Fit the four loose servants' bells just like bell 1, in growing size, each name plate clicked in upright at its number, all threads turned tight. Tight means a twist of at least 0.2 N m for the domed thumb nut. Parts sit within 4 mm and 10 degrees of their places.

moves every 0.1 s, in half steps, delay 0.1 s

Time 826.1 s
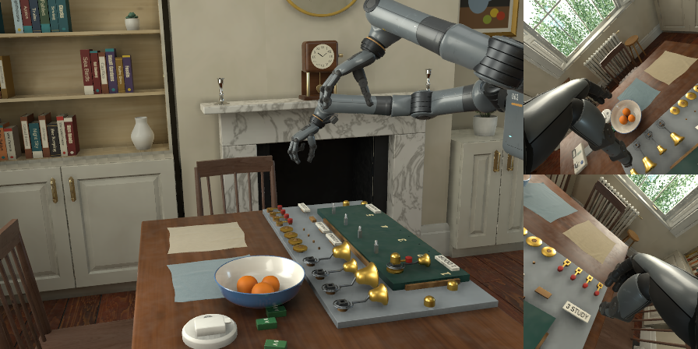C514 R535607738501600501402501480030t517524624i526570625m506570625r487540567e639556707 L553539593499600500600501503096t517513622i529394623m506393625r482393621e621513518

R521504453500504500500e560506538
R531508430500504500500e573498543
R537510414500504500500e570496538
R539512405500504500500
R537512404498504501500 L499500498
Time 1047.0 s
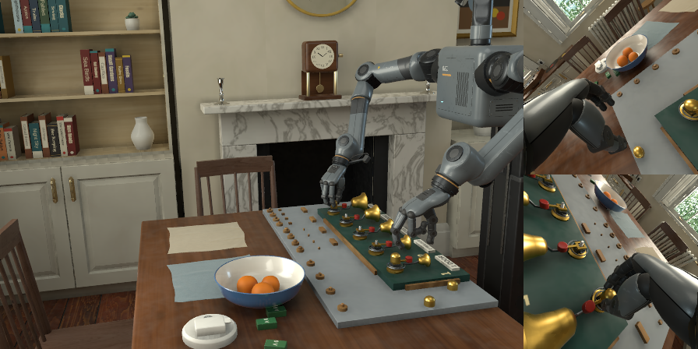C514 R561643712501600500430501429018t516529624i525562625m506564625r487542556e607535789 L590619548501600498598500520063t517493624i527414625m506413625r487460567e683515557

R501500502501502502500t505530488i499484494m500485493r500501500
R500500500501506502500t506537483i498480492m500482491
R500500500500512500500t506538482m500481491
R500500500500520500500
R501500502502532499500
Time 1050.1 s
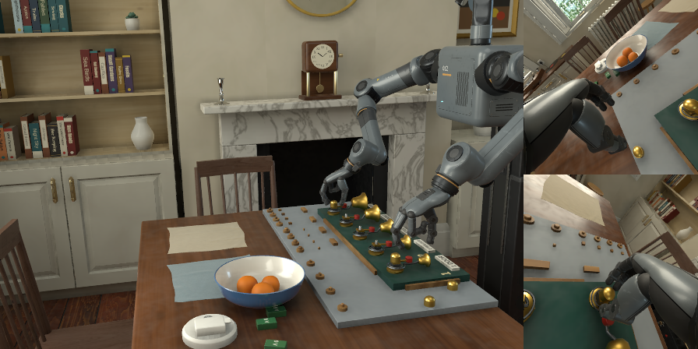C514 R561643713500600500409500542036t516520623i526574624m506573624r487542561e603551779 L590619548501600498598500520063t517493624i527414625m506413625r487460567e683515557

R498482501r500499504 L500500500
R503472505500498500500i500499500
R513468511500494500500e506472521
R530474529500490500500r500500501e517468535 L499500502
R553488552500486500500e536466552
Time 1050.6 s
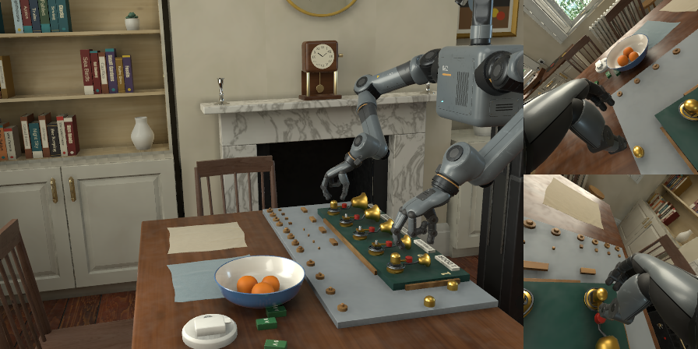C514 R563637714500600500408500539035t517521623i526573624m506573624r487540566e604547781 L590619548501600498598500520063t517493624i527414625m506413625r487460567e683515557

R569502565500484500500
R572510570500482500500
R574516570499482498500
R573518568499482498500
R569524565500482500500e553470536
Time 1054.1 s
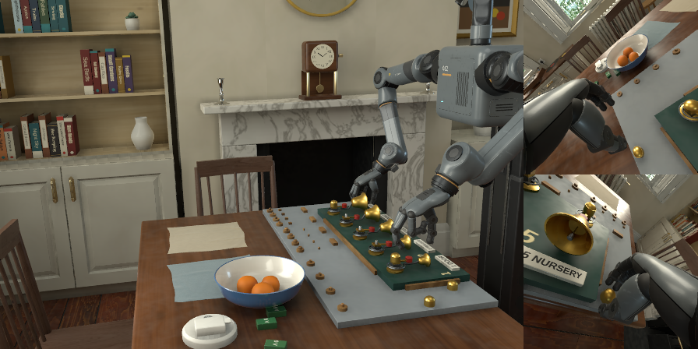C514 R595654745500600500400500506035t517521623i526573624m506573624r487540567e627540802 L590619548501600498598500520063t517493624i527414625m506413625r487460567e683515557

hold
hold
Rt500504500i500496500m500495500
hold
Ri500496500
Rt500503500i500496500m500495500
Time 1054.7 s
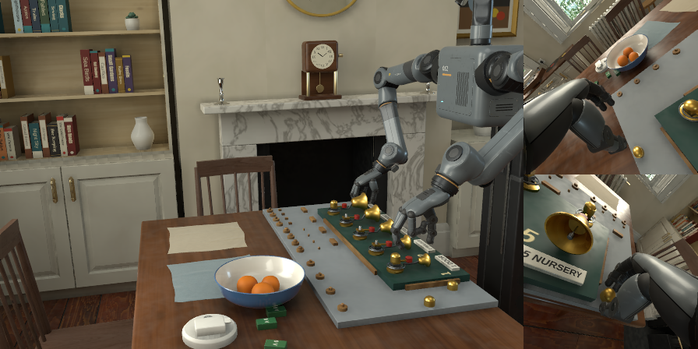C514 R596654746500600500400500506028t517524623i526570624m506568624r487540567e627539802 L590619548501600498598500520063t517493624i527414625m506413625r487460567e683515557

Ri500496500m500495500
Rt500503500i500496500m500495500
Rt500503500i500496500m500501500
Rt500500501i500496500
Rt500499500i500501500m500499500
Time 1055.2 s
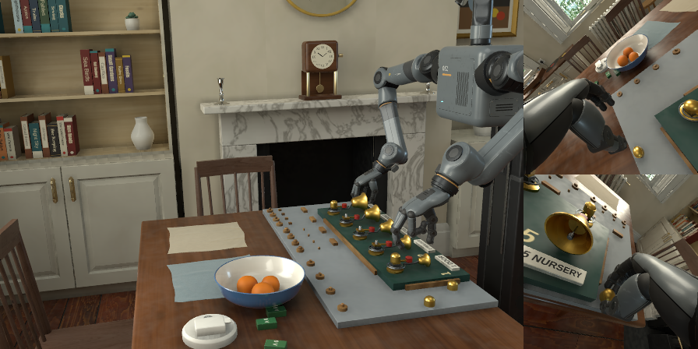C514 R596654746500600500400500506022t517527623i525565625m506565625r487540567e627539802 L590619548501600498598500520063t517493624i527414625m506413625r487460567e683515557

Rt501506499i500497499m500495499r500500499
R500500500t501512497i500495498m500492498r500500497
Rt501510498m500494498
R500494500t501511497i500495499r500500497
R500482500t501513497i500494499m500494498r500500497
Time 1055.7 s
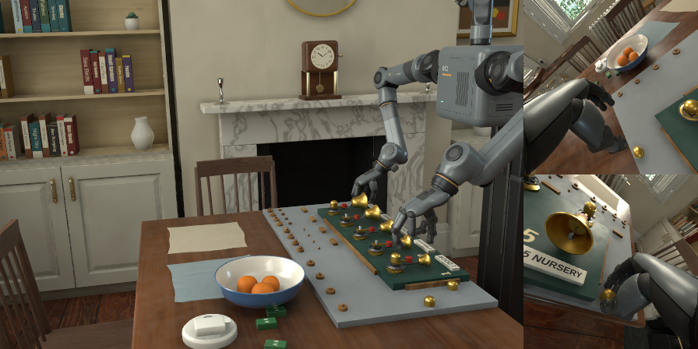C514 R596654746500600500400500506019t517528623i525563624m506563624r487541564e627539802 L590619548501600498598500520063t517493624i527414625m506413625r487460567e683515557

R500470500500490500500t501513496r500500497
R499464498500470500500t501514496i499492498m500492497r500500497
R497456495498450501500t501516496m500491497r500500497
R493444489498436501500t501517495i499490497m500490496e522430513 Le500502500
R488440478500428500500t502520494i499489496m500489495r500501497e519432508
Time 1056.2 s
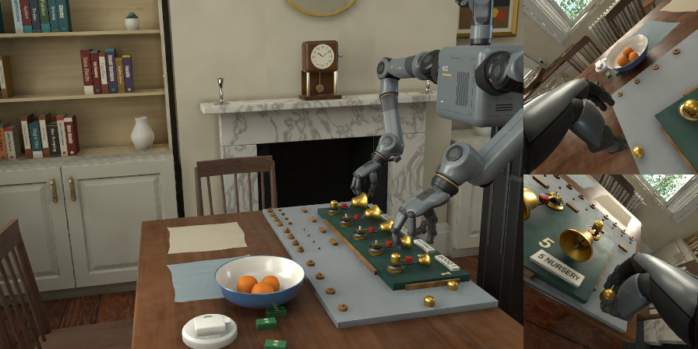C514 R595645745500600500402500479018t517528623i525563625m506563625r487541560e631530805 L590619548501600498598500520063t517493624i527414625m506413625r487460567e683515557

R485444465500424500500i499490497e511448501
R484454461500430500500e506472498
R483472465500446500500m500490496r500501499e498490499
R486484471499456498500
R486488471499460498500
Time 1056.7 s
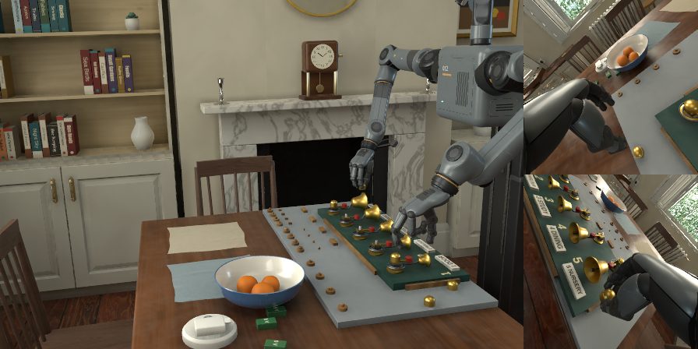C514 R591633736499600500432499427018t517528623i525563624m506563624r487542557e633519806 L590619548501600498598500520063t517493624i527414625m506413625r487460567e683515556

R485488467500456500500
R477488452500436500500
R472490439500416500500
R468494432498408501500e442572470
R468498432498406499500
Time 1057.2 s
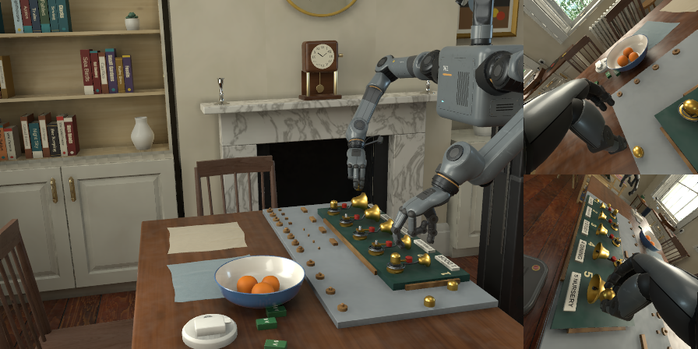C514 R586631724499600501486500401018t517528623i525563624m506563624r486542557e629529804 L590619549501600498598500520063t517493624i527414625m506413625r487460567e683515557

R470500433500406500500
R470500433502406499500
R472502433502406499500
R470504433500408500500
R470506433500412500500
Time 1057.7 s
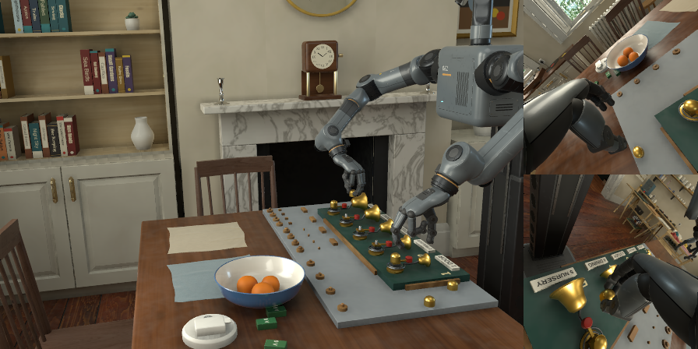C514 R577631705500600500569500427018t517528623i525563624m506563624r486542557e607546785 L590619549501600498598500520063t517493624i527414625m506413625r487460567e683515556

R473504435502416501500
R473506435502418501500
R473510437501420502500
R477512442501422502500
R480514454501426502500
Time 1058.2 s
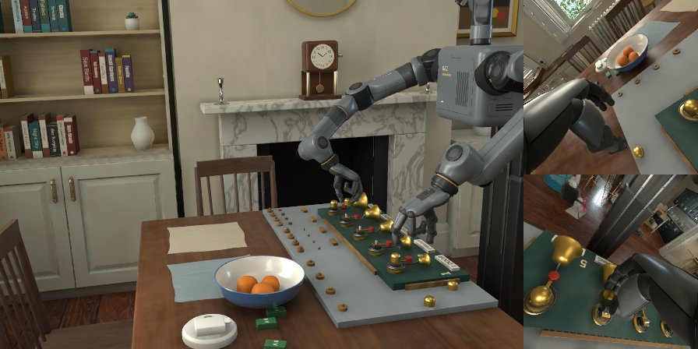C514 R569634687500600499600500498018t517528623i525563624m506563624r486542557e590551750 L590619548501600498598500520063t517493624i527414625m506413625r487460567e683515556

R486516471501432502500
R492516486501444502500
R497510495500470500500
hold
R501500502501500502500
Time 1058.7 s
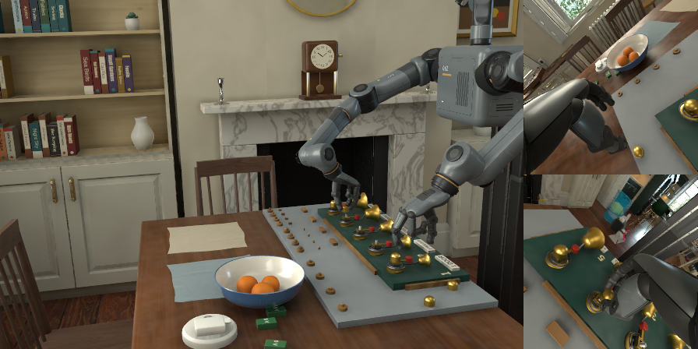C514 R566637681501600500590499544018t517528623i525563624m506563624r486542557e590551728 L590619548501600498598500520063t517493624i527414625m506413625r487460567e683515556

hold
hold
R502506499
R504512501
R504514501
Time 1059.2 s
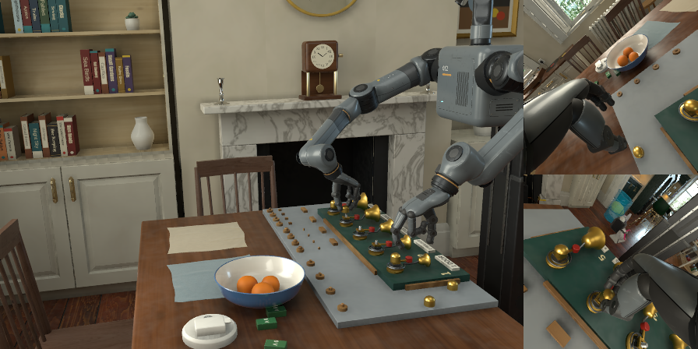C514 R566638682500600500590500544018t517528623i525563624m506563624r486542557e590551728 L590619548501600498598500520063t517493624i527414625m506413625r487460567e683515556

R502514501
R500514500
R500510500
R500504500
hold
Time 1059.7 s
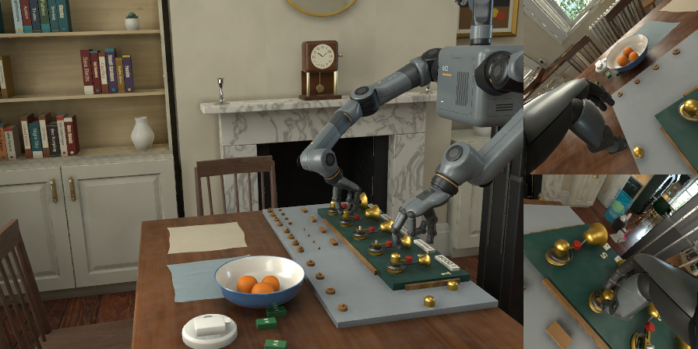C514 R567642682500600500590500544018t517528623i525563625m506563625r486542557e591553726 L590619548501600498598500520063t517493624i527414625m506413625r487460567e683515556

hold
Rt503523492i499488496m500488495e495492495
R500500500t503524492m500487495e492482492
Ri499487496e491476490
Re491474488
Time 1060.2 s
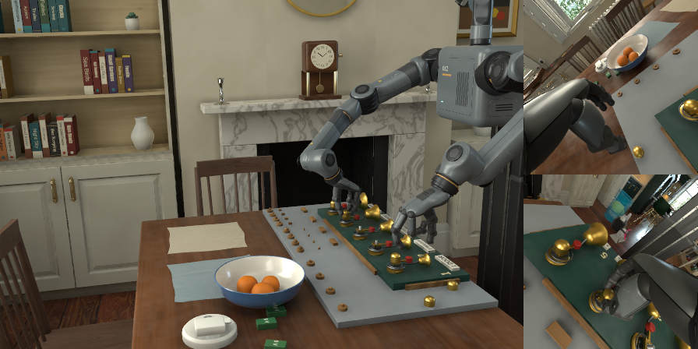C514 R567642682500600500590500544017t517529623i525563624m506563625r486542557e590551725 L590619548501600498598500520063t517493624i527414625m506413625r487460567e683515557

Rm500487494e492474486
Rt503525491e492474484
Re494474483
Re495474483
R498500501500510500500
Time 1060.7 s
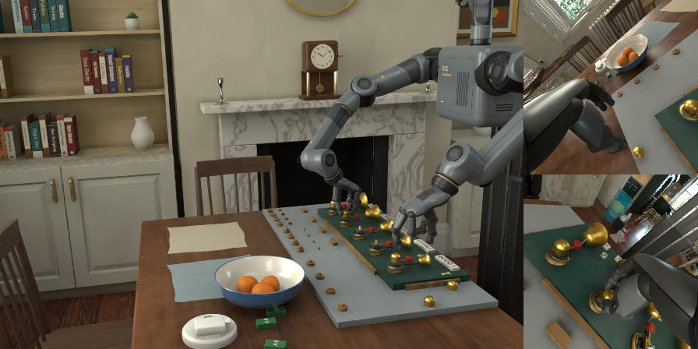C514 R567642682500600500590500544017t517529623i525563625m506562625r486542557e588544722 L590619548501600498598500520063t517493624i527414625m506413625r487460567e683515557

R500500500501534502500
R500500500501560502500
R500500500500584500500
R500500500498598501500e490492579
R500500500498602501500
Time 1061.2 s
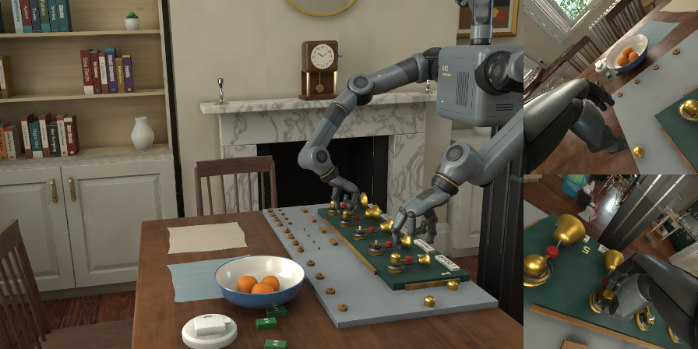C514 R567642682500600501600501493017t517529623i525563625m506562625r486542557e587543729 L590619548501600498598500520063t517493624i527414625m506413625r487460567e683515556

R500500500500602500500
R500500500500604500500
R500500500499604502500
R500500500499602502500
R498502501498602501500
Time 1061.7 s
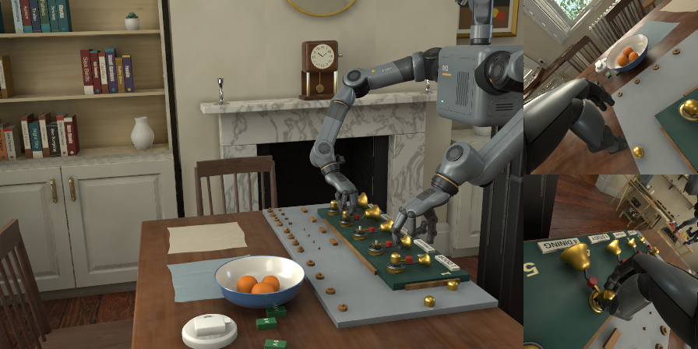C514 R567642681500600502550502414017t517529623i525563625m506562625r486542557e587539754 L590619548501600498598500520063t517493624i527414625m506413625r487460567e683515556

R498502501498604501500
R498500501501604502500
R498500501501602502500e498470507
R498502501501602502500e494482491
R498502501501602502500
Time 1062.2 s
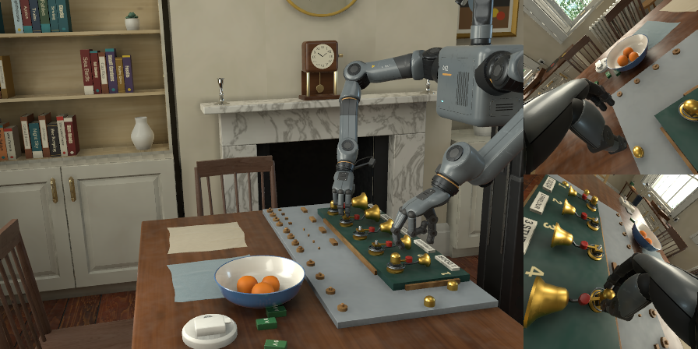C514 R567642681501600500456501410017t517528623i525563625m506562624r486542557e590533765 L590619548501600498598500520063t517493624i527414625m506413625r487460567e683515556

R498502501501602502500e490514471
R500502500502602501500
R500504500502602501500e492542454
R502504499502602501500
R503504497502602501500e500556446
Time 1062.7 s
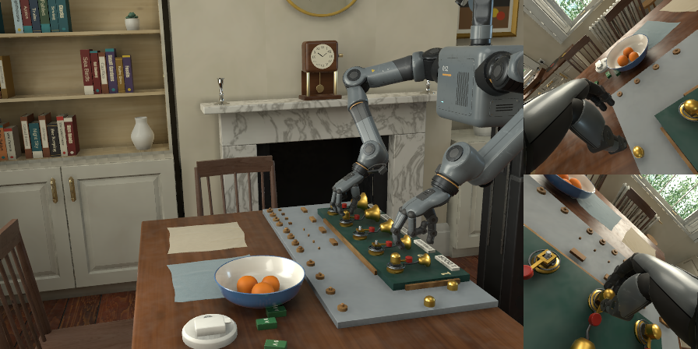C514 R567642681500600500401500487017t517528623i525562625m506562624r486542557e588538757 L590619548501600498598500520063t517493624i527414625m506413625r487460567e683515557

R503504497502602499500
R503504497500596500500e511558447
R505504497500584500500
R507502496500564500500
R507502496500532500500
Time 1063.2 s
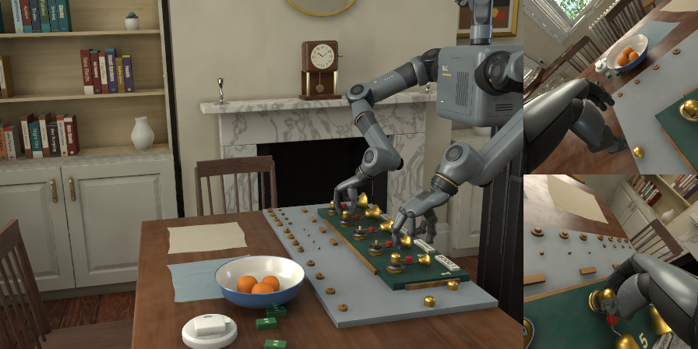C514 R567642681500600500426500568017t517529623i525563625m506563625r486542557e590552744 L590619548501600498598500520063t517493624i527414625m506413625r487460567e683515557

R507504496499508498500t502523492i499486495
R505502497499500498500
hold
Rt501514496i499491497m500492497
R502500499498496499500t500502500i500499500m500498500
R498496501498486501500t500499500i500501500m500501500
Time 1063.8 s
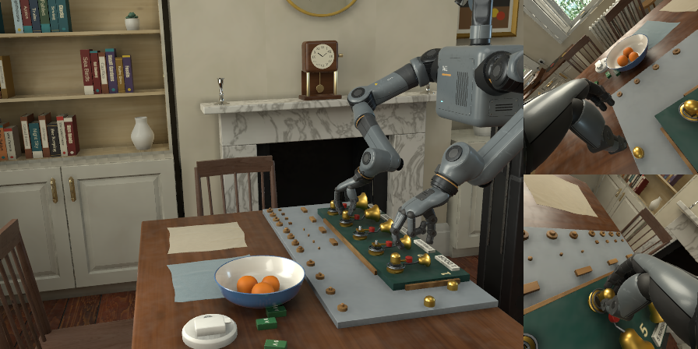C514 R567642681500600501433499574017t517529623i525563625m506563625r486542557e591555742 L590619548501600498598500520063t517493624i527414625m506413625r487460567e683515557

R498494501498468501500t500499500i500501500m500501500e492478517
R498494501500446500500t500499500i500502500m500502500
R498494499500420500500t500498500i500502500m500502500e488452540
R499498498498402499500t500495500i501506500m500506500r500499503
R502500499498394499500i500505500r500499505e494438555
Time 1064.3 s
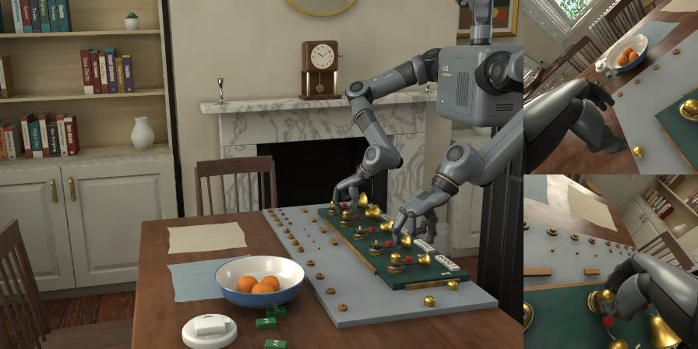C514 R567641681500600500409500542023t517526624i525566625m506566625r486542557e589548748 L590619548501600498598500520063t517493624i527414625m506413625r487460567e683515557

R502500501500394500500t500498500r500499505
R502498499500394500500r500499506e504450548
R502500499498394499500r500499505e507456544
R500500500498394499500
R501500502498394501500r500500502
